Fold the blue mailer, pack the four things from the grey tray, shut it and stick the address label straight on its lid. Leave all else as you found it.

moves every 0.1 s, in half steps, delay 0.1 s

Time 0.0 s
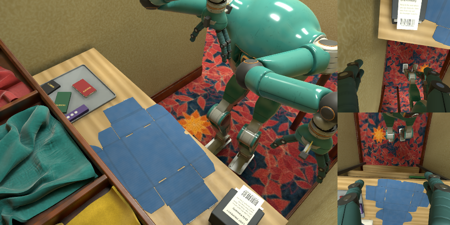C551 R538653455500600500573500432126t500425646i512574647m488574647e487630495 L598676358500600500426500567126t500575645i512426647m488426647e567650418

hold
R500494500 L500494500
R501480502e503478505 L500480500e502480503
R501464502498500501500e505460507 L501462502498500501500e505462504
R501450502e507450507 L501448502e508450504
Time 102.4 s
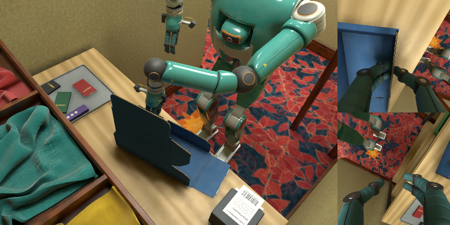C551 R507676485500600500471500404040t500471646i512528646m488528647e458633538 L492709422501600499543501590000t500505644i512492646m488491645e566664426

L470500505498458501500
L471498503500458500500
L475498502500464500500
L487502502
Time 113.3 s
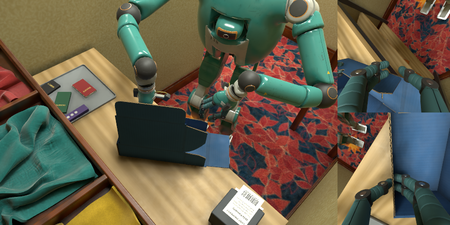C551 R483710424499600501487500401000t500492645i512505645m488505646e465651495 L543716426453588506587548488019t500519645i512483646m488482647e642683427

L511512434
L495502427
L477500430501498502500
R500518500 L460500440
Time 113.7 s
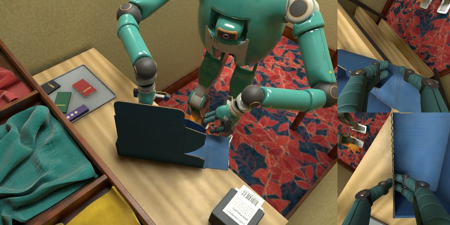C551 R483710423499600500487500401000t500492644i512506645m488505646e465651495 L544719412453588506587548488019t500519645i512483646m488482647e643682427

L447498452499500503500
L435498469499500503500
L430498486500500504500
L429496506503500507500m500499500
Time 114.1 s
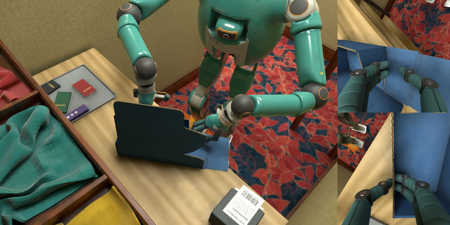C551 R483710423499600500487500401000t500492644i512506645m488505646e465651494 L532718404451587506586550489018t500519645i512483646m488483647e632680424

L433494521506498510500
L440494538506498510500i500497501
L453496544506500510500
L473498530505500507500
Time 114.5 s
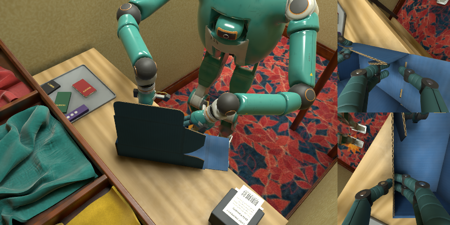C551 R483710423499600500487500401000t500492644i512506645m488505646e465651494 L518717409445583510582556491018t500519645i512483646m488482647e621682425

L492502512i500497501
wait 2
Li500495502
hold
Li500494502
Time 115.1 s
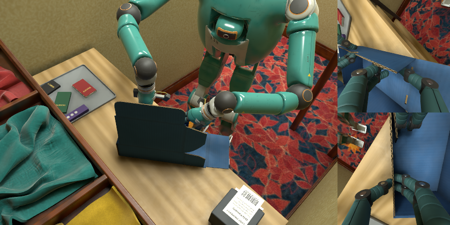C551 R483710423499600500488500401000t500492644i512506645m488505646e465651495 L516717412443581511581558493018t500519645i512484646m488482647e620684426

L500502500
L519504478496502495500
L542504458492502490500i500494501
L561492457491500488500
L563482476494500490500i500499500
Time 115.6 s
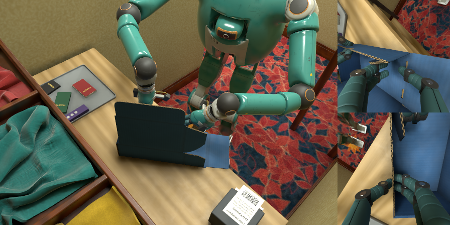C551 R483710423499600500488500401000t500492644i512506645m488505646e465651495 L521717407445583509583555490021t500519645i512479648m488482647e622682425

L541486489i500502499
L513496495499500496500i500504499
hold
hold
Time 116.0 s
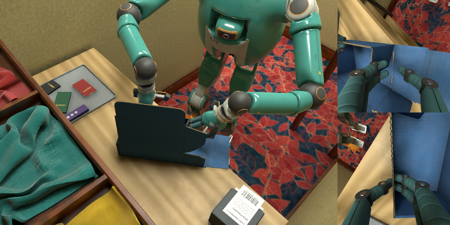C551 R483710423499600500488500401000t500492644i512506645m488505646e465651495 L530714404450586506585551489021t500519645i512479647m488482647e629679423

hold
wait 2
L499502496
hold
hold
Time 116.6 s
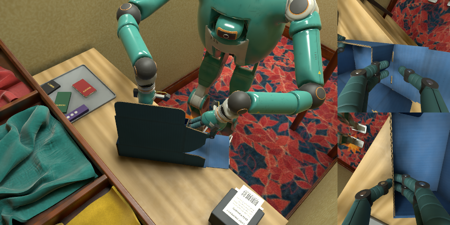C551 R483710423499600500488500401000t500492644i512506645m488505646e465651495 L530714404450586506586550489019t500519645i512482647m488482647e628679423

hold
L531496464
L565490430
L580490413
L571494413
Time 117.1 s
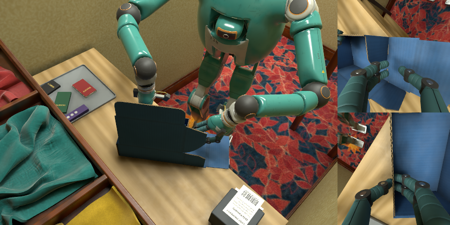C551 R483710423499600500488500401000t500492644i512506645m488505646e465651495 L537713397450586506586550489019t500519645i512482647m488482647e633677423

L555498408
L535502407501500497500
L506508416500500496500
L479514429499500496500
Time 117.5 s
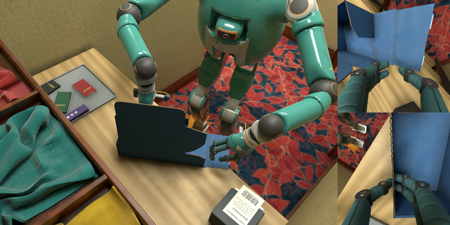C551 R483710423499600500488500401000t500492644i512506645m488505646e465651495 L549712377450586507586550489019t500519645i512482647m488482647e635672420

L453520450499500496500
L439524470
L448522499497500497500
L473516523
